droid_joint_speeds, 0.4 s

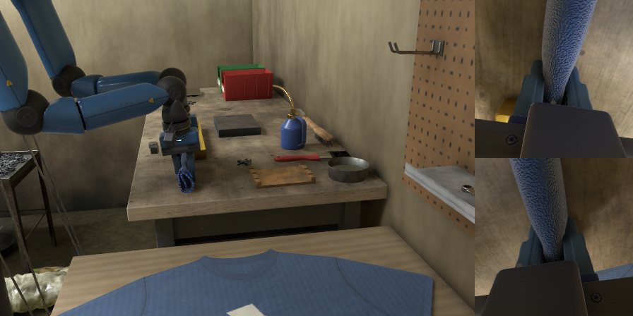R joints -18 8 90 -2 -93 -70, 489 -92 28, 10 0 -99, 99 -3 10, 22. L joints -23 11 87 -2 -92 -69, 493 48 29, 10 -1 -99, -99 3 -10, 23. Torso joints 832. Base. Camera 481 -1161 450, 12 93 -33, 99 -14 -3

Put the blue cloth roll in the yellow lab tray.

[0.00, 0.00, 0.05, 0.00, -0.05, 0.00, 0.88, -0.01, 0.00, 0.05, -0.01, -0.05, 0.01, 0.87, 0.000, 0.000, 0.000, 0.000]
